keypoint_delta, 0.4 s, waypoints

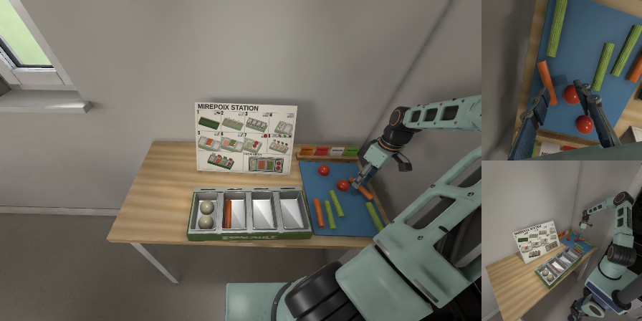R 466 622 465, -1 100 -1, -88 -1 -48, 50. Base. Camera 1580, 0 74 67, 100 0 0

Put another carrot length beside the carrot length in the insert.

R531501513503500501502501504
